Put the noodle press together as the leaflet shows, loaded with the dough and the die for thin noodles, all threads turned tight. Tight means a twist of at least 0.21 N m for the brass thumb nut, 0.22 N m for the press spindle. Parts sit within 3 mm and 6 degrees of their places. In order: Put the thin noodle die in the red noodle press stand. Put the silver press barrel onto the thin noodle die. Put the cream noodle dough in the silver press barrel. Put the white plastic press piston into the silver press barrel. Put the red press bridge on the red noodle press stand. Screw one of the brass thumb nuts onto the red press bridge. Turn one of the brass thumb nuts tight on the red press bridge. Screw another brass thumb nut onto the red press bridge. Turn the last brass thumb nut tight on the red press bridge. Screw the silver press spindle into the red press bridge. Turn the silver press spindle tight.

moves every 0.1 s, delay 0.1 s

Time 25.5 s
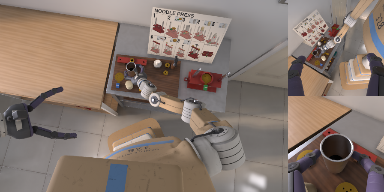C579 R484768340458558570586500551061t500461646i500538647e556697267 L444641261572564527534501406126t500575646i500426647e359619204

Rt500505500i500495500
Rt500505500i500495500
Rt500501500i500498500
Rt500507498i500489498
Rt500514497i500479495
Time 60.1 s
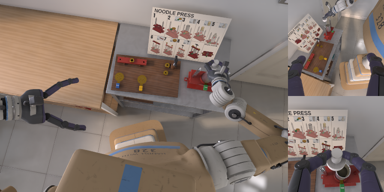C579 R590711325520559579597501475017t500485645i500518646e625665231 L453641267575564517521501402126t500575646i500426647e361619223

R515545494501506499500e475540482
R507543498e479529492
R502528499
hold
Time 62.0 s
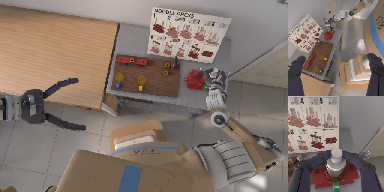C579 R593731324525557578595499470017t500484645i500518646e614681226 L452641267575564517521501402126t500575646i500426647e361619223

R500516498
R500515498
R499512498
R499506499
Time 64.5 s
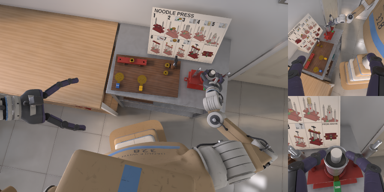C579 R593739324525557578595499470040t500471646i500528646e611684225 L452641267575564517521501402126t500575646i500426647e361619223

R494478480e506493492
R493468478e505493490
R495461485i500499499e504495494
R498460493i500499499e503497500
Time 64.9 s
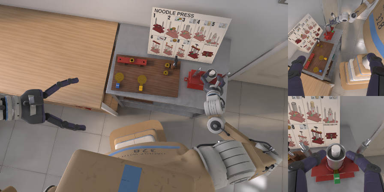C579 R591729316525558578596499470041t500471646i500529647e614681221 L452641267575564517521501402126t500575646i500426647e361619223

R500474499
hold
hold
hold
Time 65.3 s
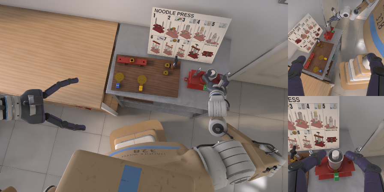C579 R591720316525558578595499470040t500471646i500528646e615680222 L452641267575564516521501402126t500575646i500426647e361619223

hold
B502501508
B506501523
B510502540
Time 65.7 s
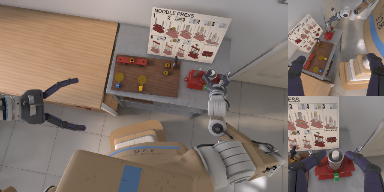C579 R589720317524557578596499472040t500471646i500528646e614680226 L451640267574564518522501402126t500575646i500426647e360619220

B514504554
B517505563
B518505569
B518505572
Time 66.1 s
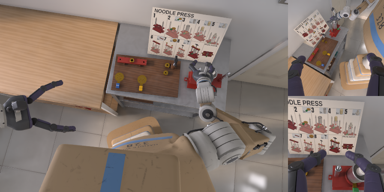C579 R566721337511557581599499487040t500471646i500528646e604680251 L438641265571564529537501407126t500575646i500426647e355619203

B518505571
B516505562
B513504552
B510503538
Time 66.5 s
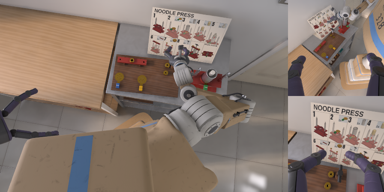C579 R536721354496557582600499506040t500471646i500528646e590680276 L424641259564564542554501416126t500575646i500426647e354619183

B506501521
hold
hold
hold
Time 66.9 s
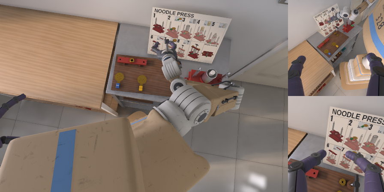C579 R527720357491557581599499511040t500471646i500528646e587680281 L420641257562564546559501419126t500575646i500426647e354619179

hold
hold
hold
hold
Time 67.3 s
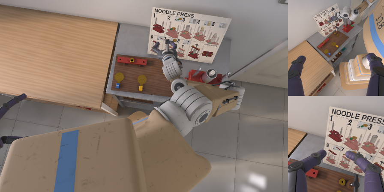C579 R527720358491557581599499511040t500471646i500528646e587680281 L420641257562564545559501419126t500575646i500426647e354619180

hold
R487511500496489497500t500493500i500507500
R475525501491477493500e519448552
R472535500487471490500e510448555
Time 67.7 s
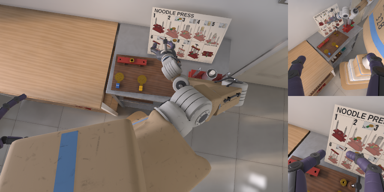C579 R521725358482562577596495527049t500466646i500532646e591672290 L420641257562564546559501419126t500575646i500426647e354619180

R473538498486469490500e497468542
R472539497487467492500
R471539497488465494500
R470538498490463496500
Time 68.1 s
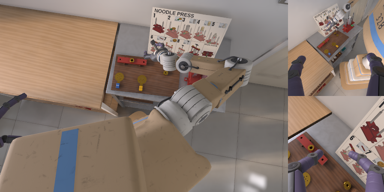C579 R509742358462576553574491566053t500465646i500535646e587667302 L420641257562564545558501419126t500575646i500426647e354619180

R469539499491463497500
R467539500493462500500
R466538500494463502500
R468535499496470503500
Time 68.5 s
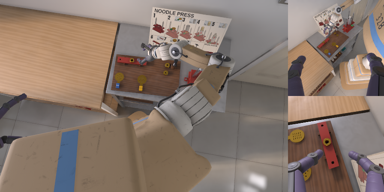C579 R495759357444580520531497595054t500465646i500535646e571676310 L420641257561564545559501419126t500575646i500426647e354619180

R471530499498479503500
R481519499499488502500
R493506499
hold
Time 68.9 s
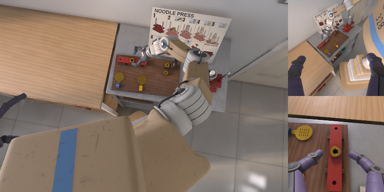C579 R486768357438578507511500599054t500465646i500535646e556680314 L420641257562564545558501419126t500575646i500426647e354619180

hold
R501499499
hold
R498505499
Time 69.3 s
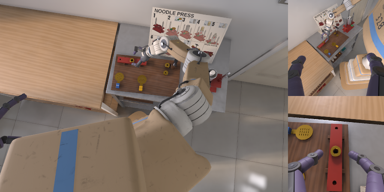C579 R487768357438578507511500599054t500465646i500535646e555680314 L420641257562564545558501419126t500575646i500426647e354619180

R495516499
R493524499
R493522500
R495514500
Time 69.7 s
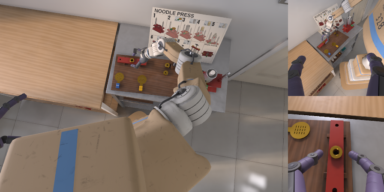C579 R485777357438578506511501599054t500465646i500535646e545683315 L420641257562564545559501419126t500575646i500426647e354619180

R498506500
R500500499
hold
Rt500504500i500495500
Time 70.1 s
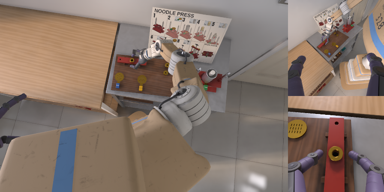C579 R484779357438578507511500599054t500465646i500535646e541683315 L420641257562564545558501419126t500575646i500426647e354619180

hold
Rt500505500
Rt500504500i500495500
Rt500504500
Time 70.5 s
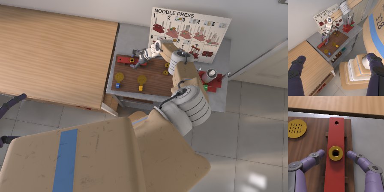C579 R484779357438579507511500599043t500470646i500530646e541683315 L420641257562564545558501419126t500575646i500426647e354619180

Rt500504500i500496500
Rt500504500i500496500
Rt500504500i500496500
Rt500499500i500496500
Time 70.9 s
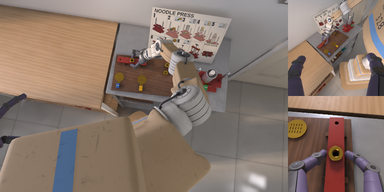C579 R484779357438579507511500599034t500474646i500525646e541683315 L420641257562564545558501419126t500575646i500426647e354619180

Rt500499500i500499500
Rt500510497i500487496
Rt500521493i500472489
Rt500528488i500462480
hold
Rt500527488i500462480
hold
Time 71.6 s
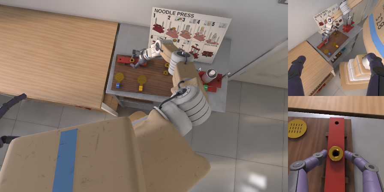C579 R484779357438579507511500599029t500476645i500522646e541683315 L420641257562564545558501419126t500575646i500426647e354619180

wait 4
R500497498
hold
hold
hold
R501488499
R502477499
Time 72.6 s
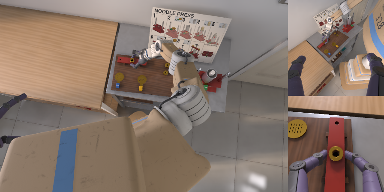C579 R484778357439579507511500599029t500476645i500522646e543683315 L420641257562564545558501419126t500575646i500426647e354619180

R510464499501497500500
R518454498500493500500
R525448499500491500500e538471511
R529447499500490500500e536466512
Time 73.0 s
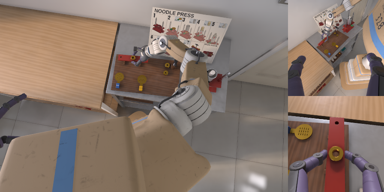C579 R489763357439579504506499600029t500476645i500522646e560676316 L420641257562564545558501419126t500575646i500426647e354619180

R530449497499490500500
R531448498499490500500
R530449498499489500500
R530448499499489501500
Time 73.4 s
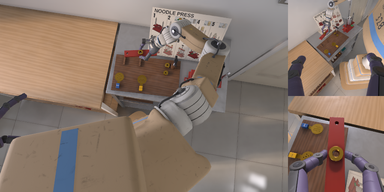C579 R501743357440580496492500600029t500477645i500522646e573662319 L420641257562564545558501419126t500575646i500426647e354619180

R531447499499489501500
R531447498500490501500
R529450498500492501500
R525458497499495501500
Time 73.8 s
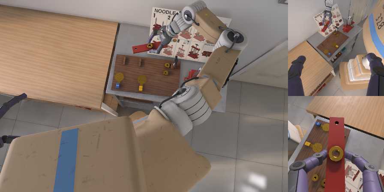C579 R513723356441579487478499597029t500477645i500522646e580648319 L420641257562564545558501419126t500575646i500426647e354619180

R515472498499497501500
hold
hold
hold
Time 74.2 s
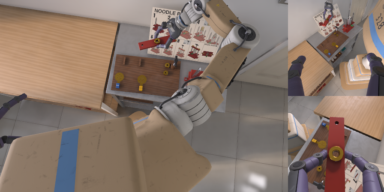C579 R519714356440579484474500597029t500477645i500522646e582644319 L420641257562564545558501419126t500575646i500426647e354619180

hold
hold
hold
R500498497
hold
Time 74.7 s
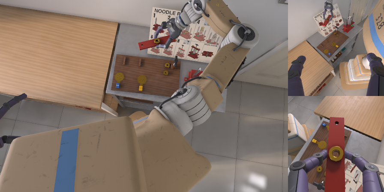C579 R519714356440579484474500597029t500477645i500522646e582644319 L420641257562564545558501419126t500575646i500426647e354619180

hold
hold
B499499496
B496496485
B492491470
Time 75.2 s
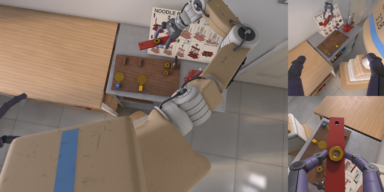C579 R520714356440579484475500597029t500477645i500522646e584644317 L421641258562564545558501418126t500575646i500426647e355619182

B488486454
B485483441
B482481431
B481480428
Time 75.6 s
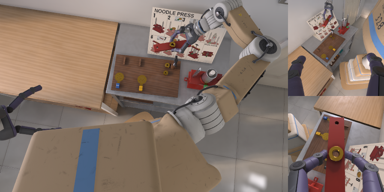C579 R547714349439579493489500599029t500477645i500522646e608644299 L435641265568564536546501411126t500575646i500426647e359619202

B481480427
B482481432
B485483442
B488486453
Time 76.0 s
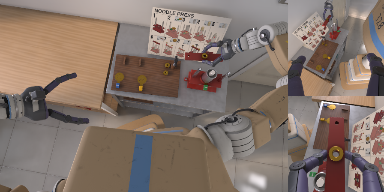C579 R584714332438579505509500600029t500477645i500522646e632644273 L457641273573565521527501404126t500575646i500426647e370619225

B492491469
hold
hold
hold
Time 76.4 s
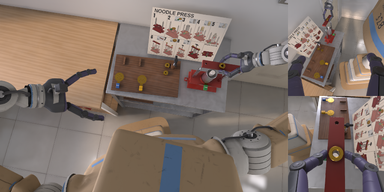C579 R596714324439578510516500599029t500477645i500522646e638644265 L466640274575565516520501402126t500575646i500426647e373620231

hold
hold
hold
hold
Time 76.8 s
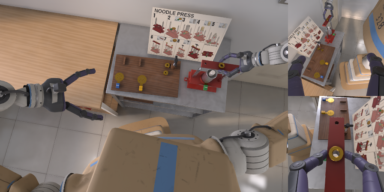C579 R596714325439579510516500599029t500477645i500522646e638644265 L466641275575564516520501402126t500575646i500426647e374619231

hold
hold
R498509498
R498521498
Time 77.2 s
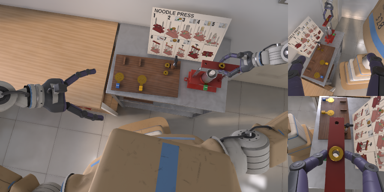C579 R596714325439579510516500599029t500477645i500522646e638645265 L465641275575564516520501402126t500575646i500426647e373619231

R499525497 L500499498
R499522498
R498513498
hold
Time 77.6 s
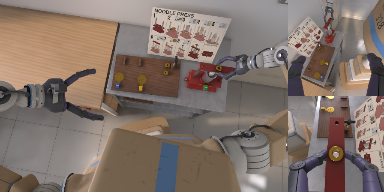C579 R595725324439578510516500599029t500477645i500522646e636650266 L466641275575565516520501402126t500575646i500426647e373619231

R499498498
hold
hold
hold
R499499498
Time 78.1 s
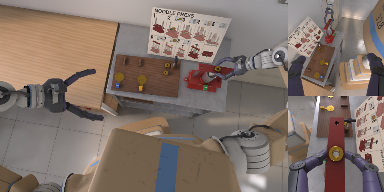C579 R595725324439579510516500599029t500477645i500522646e636650266 L466641275575564516520501402126t500575646i500426647e373619231

R499501498500501499500
R499504498
R499507498
R499509498
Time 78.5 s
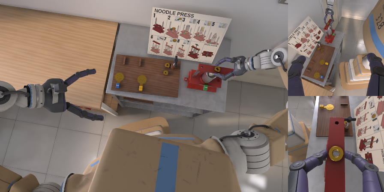C579 R595728325440579510517500599029t500477645i500522646e636651266 L466641275575564516520501402126t500575646i500426647e373619231

R500509498
R500509498
R499508498
R499504498
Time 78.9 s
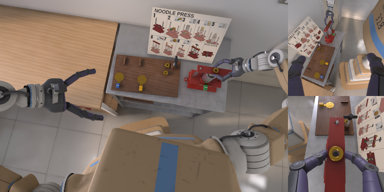C579 R595732325439579510517500599029t500477645i500522646e634654267 L466641275575564516520501402126t500575646i500426647e373619231

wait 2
Rt500520493i500470487
Rt500507498i500489497
Rt500499500i500501500
Rt500497500i500503500
Rt500495500i500504500
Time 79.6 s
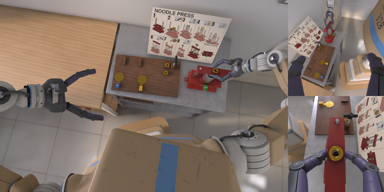C579 R595733324440579510517500599034t500474645i500525646e634654267 L466641275575564516520501402126t500575646i500426647e373619231

Rt500491500i500509500
Rt500494500
Ri500505500
hold
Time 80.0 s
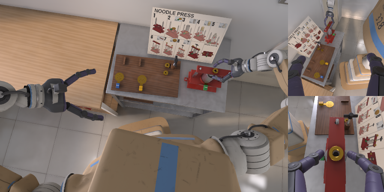C579 R595733324440579510517500599049t500467646i500533646e634654267 L466641275575564516520501402126t500575646i500426647e373619231

Rt500500501
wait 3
R499491499
R499482499
R500470498
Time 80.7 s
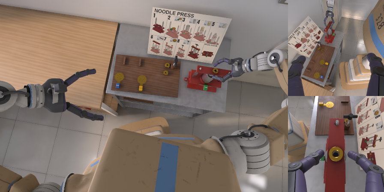C579 R595730325440579510517500599049t500467646i500533646e635652267 L466641275575564516520501402126t500575646i500426647e373619231

R499462498
R499458497
R498460498
R499474498
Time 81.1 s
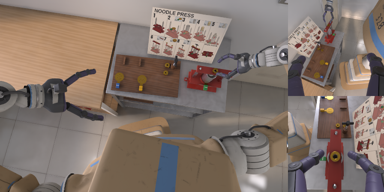C579 R595714324440579510517500599049t500467646i500533646e638644264 L466641274575564516520501402126t500575646i500426647e373619231

R499489498
hold
hold
B500500501
R499498498 B500500510
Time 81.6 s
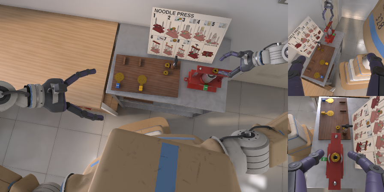C579 R595712325440579510517500599049t500467646i500533646e639643264 L466641275575564516520501402126t500575646i500426647e373619231

B501500526
B502501544
B502501558
B502501565
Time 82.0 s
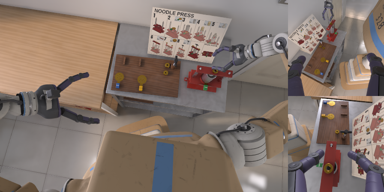C579 R581712334439579503506500600049t500467646i500533646e631643279 L458641270572564524531501405126t500575646i500426647e372619216

B502501564
B502502555
B501501541
B501500523
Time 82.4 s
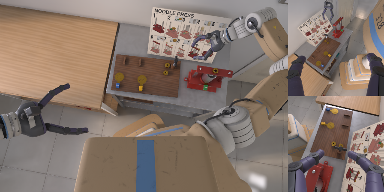C579 R560712345439579494490500599049t500467646i500533646e619643298 L449641262568564536545501411126t500575646i500426647e372619196

hold
hold
hold
hold
